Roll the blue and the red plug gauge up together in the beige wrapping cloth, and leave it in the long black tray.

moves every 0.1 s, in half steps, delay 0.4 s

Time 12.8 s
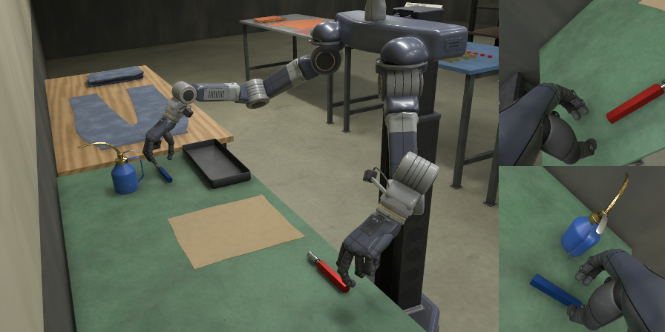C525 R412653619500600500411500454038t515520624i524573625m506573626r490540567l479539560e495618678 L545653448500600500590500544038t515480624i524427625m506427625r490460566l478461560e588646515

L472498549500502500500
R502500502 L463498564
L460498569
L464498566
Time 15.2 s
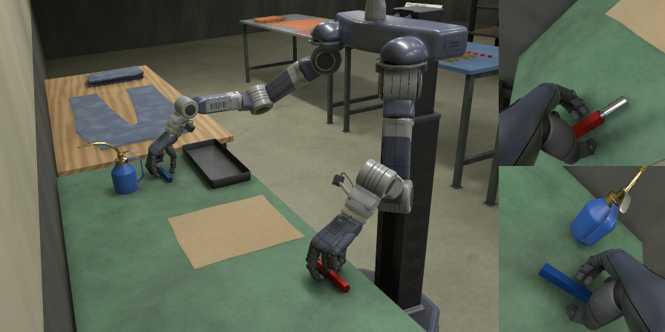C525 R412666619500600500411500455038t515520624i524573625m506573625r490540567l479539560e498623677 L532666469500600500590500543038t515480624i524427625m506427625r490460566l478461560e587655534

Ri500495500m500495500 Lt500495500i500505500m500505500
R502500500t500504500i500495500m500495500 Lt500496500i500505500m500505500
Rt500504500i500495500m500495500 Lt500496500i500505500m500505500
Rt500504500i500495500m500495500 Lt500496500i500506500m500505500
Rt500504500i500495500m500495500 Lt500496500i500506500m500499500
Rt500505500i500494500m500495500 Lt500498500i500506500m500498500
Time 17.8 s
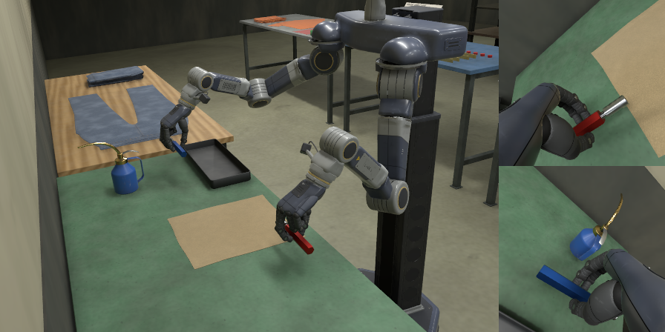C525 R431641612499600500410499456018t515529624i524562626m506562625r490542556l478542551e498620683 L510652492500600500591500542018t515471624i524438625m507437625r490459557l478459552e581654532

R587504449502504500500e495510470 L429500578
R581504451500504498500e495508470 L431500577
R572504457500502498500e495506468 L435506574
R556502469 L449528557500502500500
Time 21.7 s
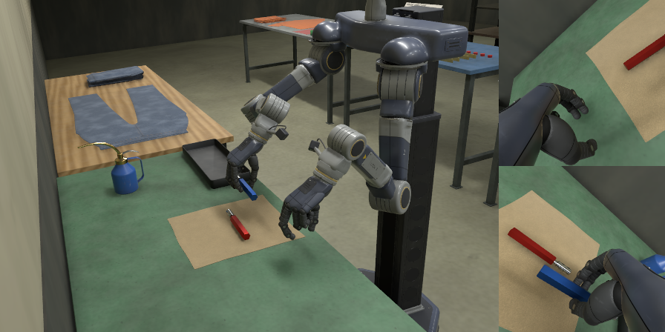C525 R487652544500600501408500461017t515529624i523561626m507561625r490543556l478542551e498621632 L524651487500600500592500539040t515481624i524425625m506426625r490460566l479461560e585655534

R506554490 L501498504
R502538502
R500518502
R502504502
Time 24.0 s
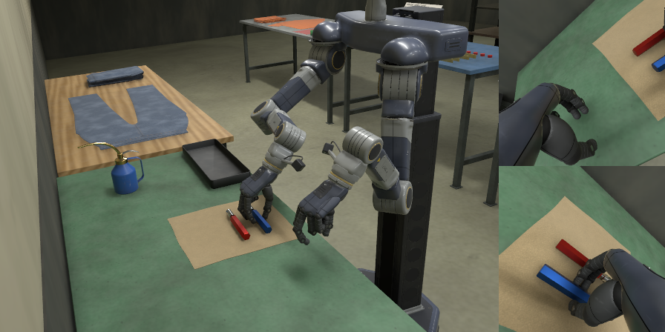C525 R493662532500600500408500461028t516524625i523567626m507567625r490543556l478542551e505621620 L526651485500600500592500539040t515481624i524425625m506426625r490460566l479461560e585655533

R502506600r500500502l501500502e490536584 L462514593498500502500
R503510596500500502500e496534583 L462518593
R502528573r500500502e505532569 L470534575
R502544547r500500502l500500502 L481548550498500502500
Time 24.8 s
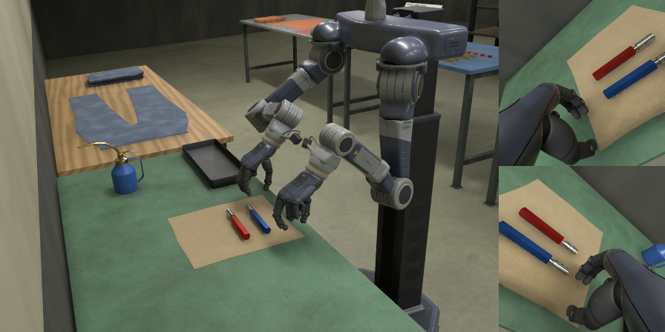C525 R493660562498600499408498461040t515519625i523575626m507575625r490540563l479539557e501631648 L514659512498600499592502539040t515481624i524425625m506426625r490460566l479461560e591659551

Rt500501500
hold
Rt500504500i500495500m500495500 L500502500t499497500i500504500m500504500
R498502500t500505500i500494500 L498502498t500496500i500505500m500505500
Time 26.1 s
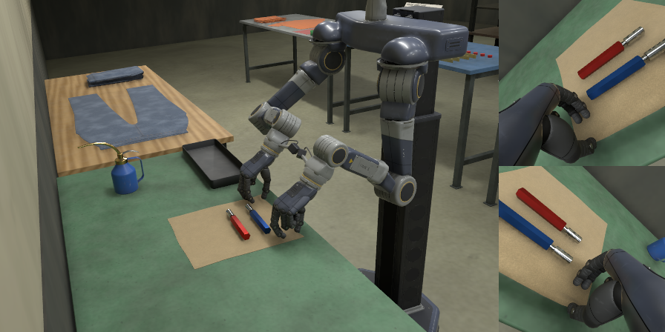C525 R491666563498600499408498461024t515524625i524561626m507564626r490540566l479539560e502633649 L512666513498600499592502539027t515478625i524436625m506436625r490460566l479461560e592659553

R496502499i500494499m500495500 L495502497t500492499i500506500m500505500
R496502499t500506500i500495499m500495500 L495504497t500492499i500506500m500505500
R493502497t500506500m500495500 L495502497t500492500i499506500m500505500
R495502497t500506500m500494500 L496502499t500494500i499506499m500505500
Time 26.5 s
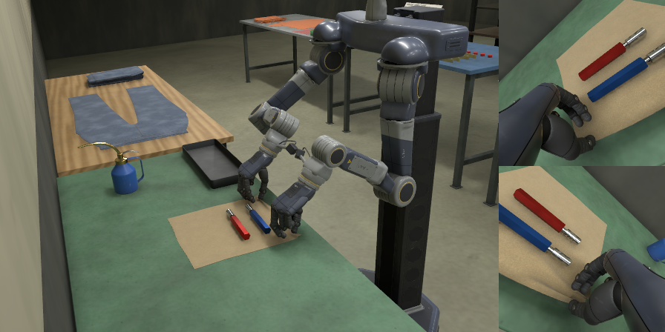C525 R490666562498600499408498461007t515531625i524552626m507555625r490540566l479539560e502632649 L511665512498600499592502539015t515472625i524442626m506443625r490460566l479461560e591659552

Rt500507500 L496502499t500493500i500506499m500505500
R498502500t500508499 L498502498t500491499i500504499m500505500
R498494500t500510499 L500494498t500492499
R498486500t500508499 L498484498t500491499
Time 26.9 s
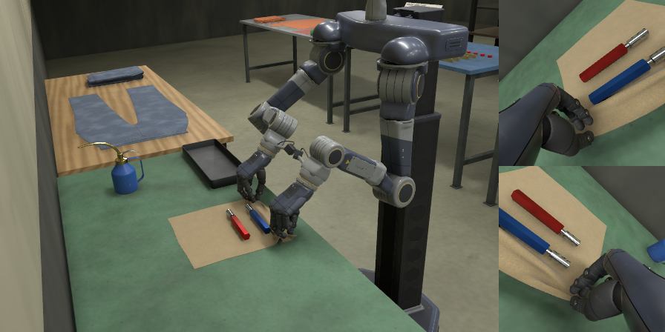C525 R489666561498600499408498461000t515535625i524547625m507550626r490540566l479539560e502632648 L509665512498600499592503539002t515466625i524450626m506449626r490460566l479461560e591659551

R500480498t500510497i499497499m499495497l500500499 L498478500t500492499
R500478500t501516494i497494497m498492495r500500497l501500497e491486496 L500478502t500493499m500502499
R500486502t501519493i497492497m498490495 Lt500491496i498505498m500505497l500500499
Rr500500497l501501497 L502494502t501485494i497507497m499507495r500500497l500500497
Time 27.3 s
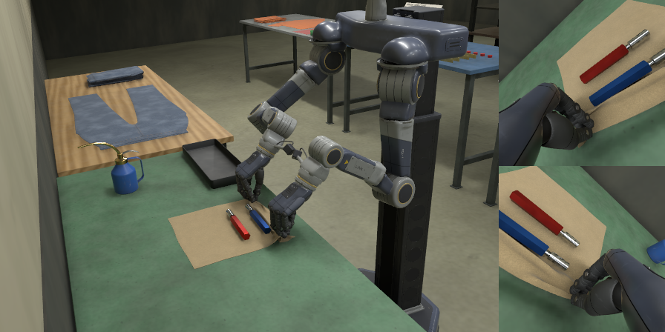C525 R488665561498600499408498461000t515538626i524547625m507549627r490540566l479539560e501632648 L509665512498600499592502539000t515461625i524452625m506452626r490460566l479461560e590659549

Rr500500497l501500498 Lt500497499i499500500m500498499l501500497
Rl500500498 Lt500497499i500498500l500499498
Rr500500497l500500498 Lt500495499i499500500m500499499r500500501l500500501
R502498502l500500498 Lt500496499
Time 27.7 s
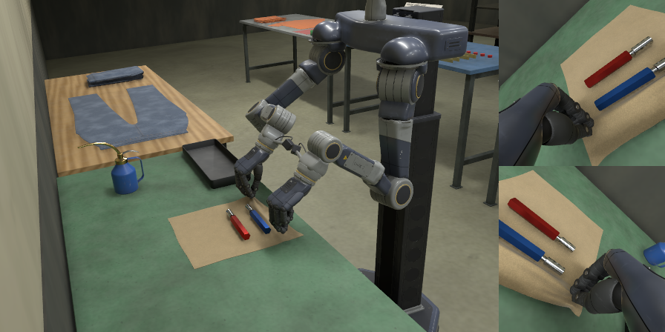C525 R488662561498600499408498461000t515541625i524547625m506549627r490540563l479539557e500630647 L508661511498600499592503539000t515459625i524452625m507452626r490460566l479461559e589658548

Rr500501497l500501498 L502500500
Rl500501498 Li500502499
hold
Rr499501498l500501499
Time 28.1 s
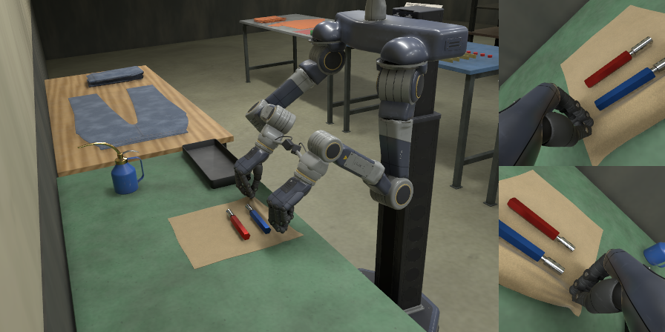C525 R488662561498600499408498461000t515541625i525546624m507549627r490540559l479540554e500630647 L509661511498600499592503539000t515458625i524449626m506449625r490460564l479461558e589658547

Rl500501499
hold
Rr500501499
hold
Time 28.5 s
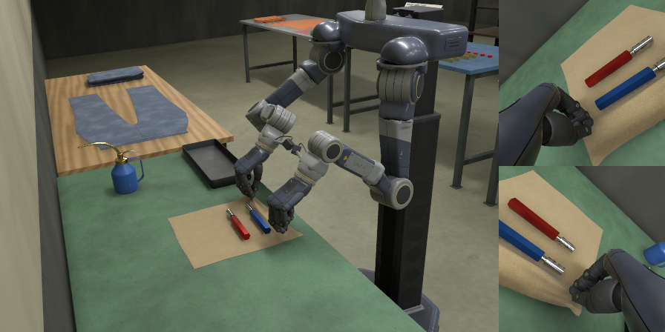C525 R488661561498600499408498461000t515541625i525546624m507549627r490542557l478541552e500630647 L509662511498600499592503539000t515458625i524449626m506449625r490460564l478461558e589658548

hold
Rr500501500
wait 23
L502498502
L505498503t500500499i500498500m500498500
L507498505t500511500i501489501m500489500r500500501l500500501
L507498505t499522500i501484500m501476502r500500502
L507498505t500521500i499481500m500483500
L509496504i499486499m500488499l501500501
L509496504
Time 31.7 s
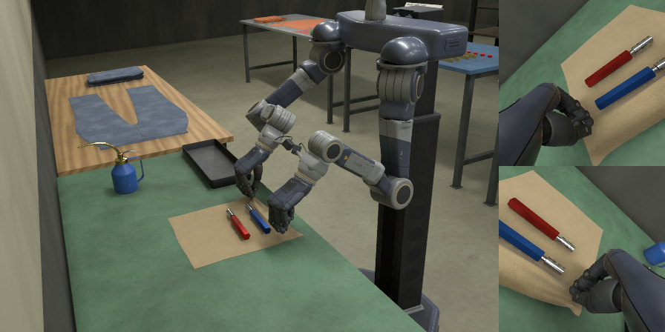C525 R488662561498600499408498461000t515541625i525546624m507549627r490543556l478542551e500630647 L509661511498600499592503539000t515460625i525446626m506446625r490460565l478461558e589658548

L507496505
L507498505
L507498505
hold
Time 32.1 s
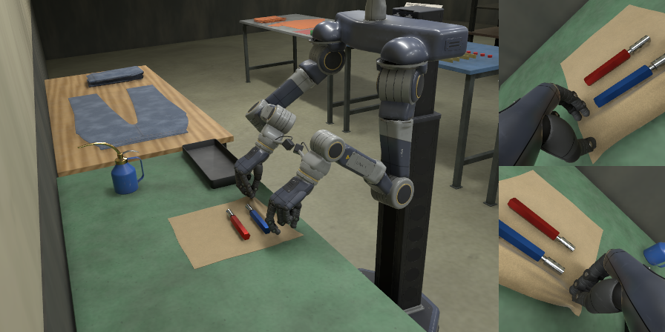C525 R488662561498600499408498461000t515541625i525546624m507549627r490543556l478542551e500630647 L511661512498600499592503539038t515480625i524427625m507427625r490460566l479461560e590659549

L505500503
L505510503
L502520502
L500524502
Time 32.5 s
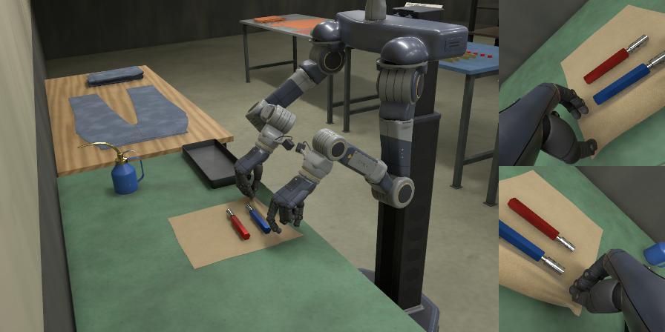C525 R488662561498600499408498461000t515541625i525546624m507549627r490543556l478542551e500630647 L512661513498600499592503539040t515481625i524426625m507426625r490460566l479461560e590659550

L500520502
L502512502
hold
hold
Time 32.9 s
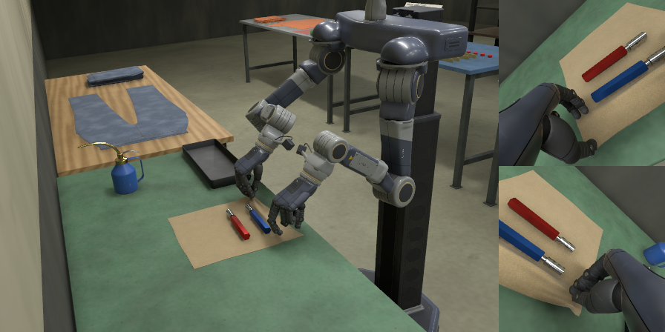C525 R488662561498600499408498461000t515541625i525546624m507549627r490543556l478542551e500630647 L512665513498600499592503539040t515481625i524426625m507426625r490460566l479461560e592659553

hold
L498504498t500494500i500504500m500505500
L496504499
L494504499i500504500m500505500
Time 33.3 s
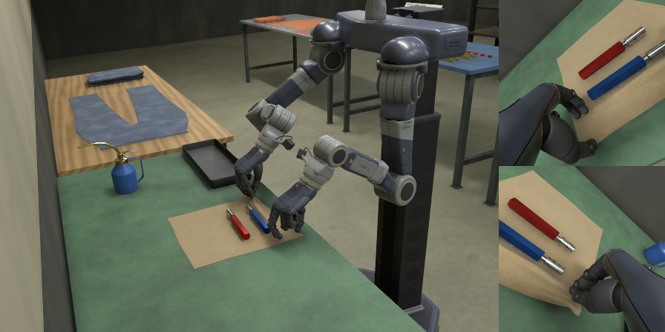C525 R488661561498600499408498461000t515541625i524546624m507549627r490543556l478542551e500630647 L512666513498600499592503539039t515480624i524426625m507426625r490460566l479461560e593659553

L493504497t500494500i500504500m500505500
L495504497i500504500m500505500
L496504499t500494500i500504500m500505500
L496504499t500494499i500504500m500505500
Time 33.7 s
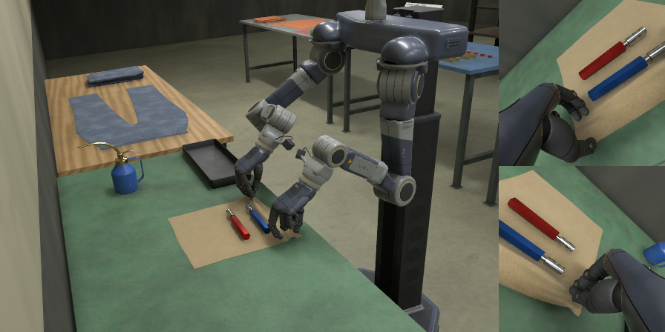C525 R488661561498600499408498461000t515541625i524546624m507549627r490543556l478542551e500630647 L511666512498600499592502539032t515477625i524430625m507431625r490460566l479461560e592659552

L494504499t500493499i500504500m500505500
L494504499i500504500m500505500
L495504497t501496500i500504500m500505500
L495504497t501496500i500504500m500505500
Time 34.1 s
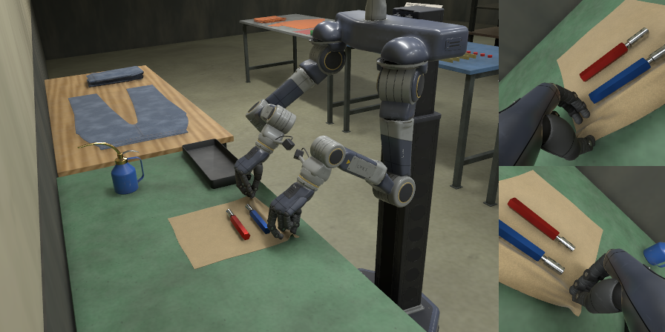C525 R488661561498600499408498461000t515541625i524546624m507549627r490543556l478542551e500630647 L510666512498600499592502539021t515472625i524435625m507438625r490460566l479461560e591659551

L496504499t501496500i500504500m500505500
L494504499t500495500i500505500m500505500
L494504499t500495500i500505500m500505500
Lt500495500i500505500m500505500
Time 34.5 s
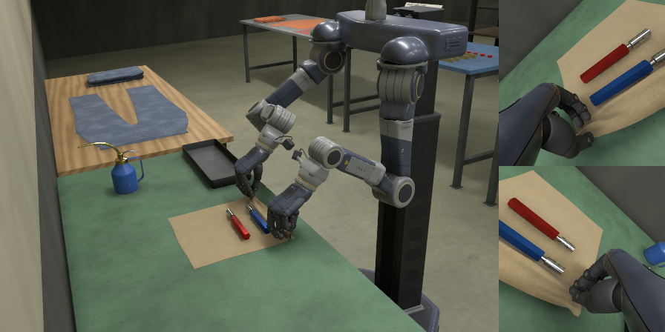C525 R488661561498600499408498461000t515541625i524546624m507549627r490543556l478542551e500630647 L509666511498600499592503539012t515469624i524440625m507443625r490460566l479461560e590659550

L500502500t500494500i499505500m500505500
L500494500t501494500i499505500m500504500
L498486500t501492499i500505499
L498478500t500490499i500505499
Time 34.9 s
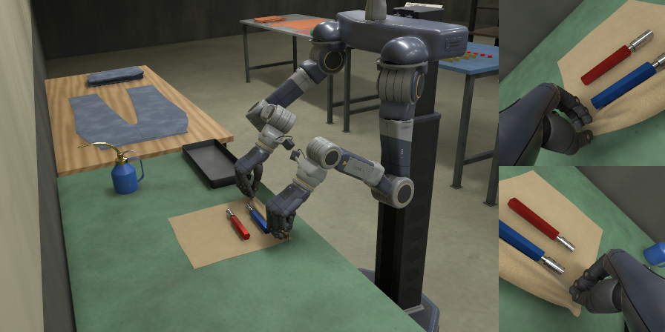C525 R488661561498600499408498461000t515541625i524546624m507549627r490543556l478542551e500630647 L508666511498600499592503539003t514465625i524446625m507449626r490460566l479461560e590659549

L500478500t501491497i499502499m499505497
L500486502t501486495i498505498m498508495r500500498l500500498
L500494502t502480493i497507497m498511494r500500497l500500497
Li498508497r500500497
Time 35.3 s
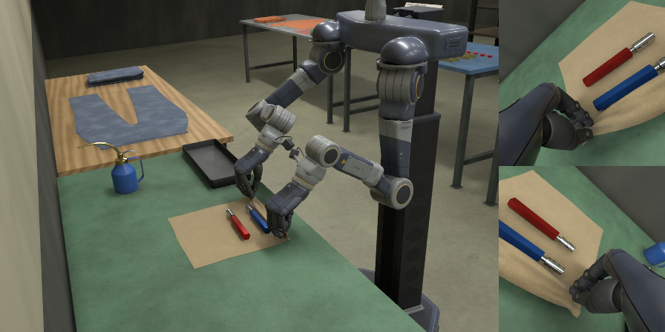C525 R488662561498600499408498461000t515541625i524546624m507549627r490543556l478542551e500630647 L507663510498600499592503539000t515463626i524450625m507449627r490460566l479461560e588658547

Lr500500497l501500497
Lt502480493r500500497
Lr500500497l501499498
Lr500500497l500500498
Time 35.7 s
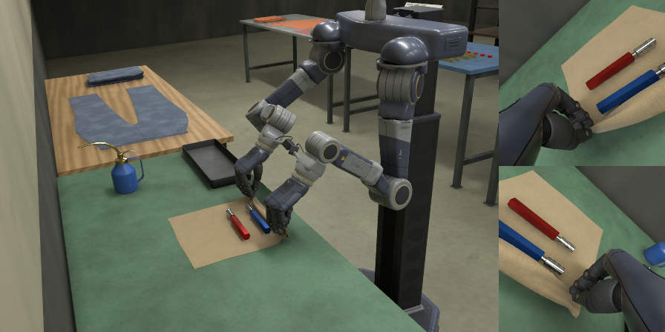C525 R488661561498600499408498461000t515541625i524546624m507549627r490543556l478542551e500630647 L507661510498600499592503539000t514462626i524451625m506449627r490460563l479461556e587658546

Ll500500498
Lr500499497l500500498
R498496500 L500496500l500499498
R489486496 L493484497502500498500
R475474491502500498500 L480470494r499499499l500499499
R457466483501500496500 L462462484502500498500l500499499
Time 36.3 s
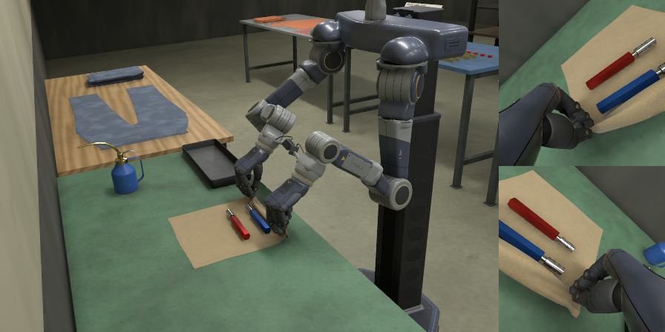C525 R488661561498600499408498461000t515541625i524546624m507549627r490543556l478542551e500630647 L507661510498600499592503539000t514462626i524452625m506449627r490460559l479461553e587658546

R441466476 L446468477r500499499e448474434
R432482472 L437486473r500499499
R434502472e489474480 L436506471r500498499l500499500
R446526477 L448526479
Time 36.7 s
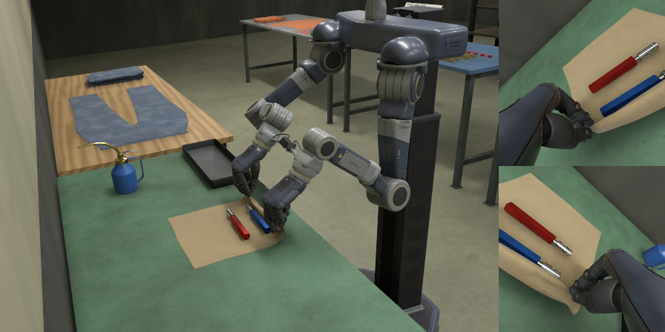C525 R482657559500600500408500461000t515541625i524546624m507549627r490543556l478542551e498626645 L502656508499600500592501539000t514462626i524452625m506449627r490459557l478459551e581656538

R460540485 L462540486
R475540491 L475538491
R485532495 L487528495
R494518499 L496516499
